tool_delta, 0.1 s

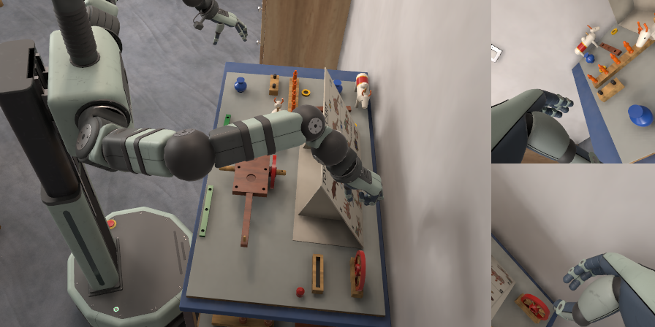R 265 876 603, -2 100 0, 100 2 -8, 24, tips 12 21 104, 20 57 105, 5 58 105, -9 34 56. L -37 987 1310, 8 100 1, -99 8 -15, 81, tips 13 10 103, 18 -89 104, 3 -90 105, -11 -90 102. Base. Camera 1171, 1 78 62, 100 -2 0

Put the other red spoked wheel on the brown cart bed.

R479517549499500501501t500500500m500500500r500500500 B500500500
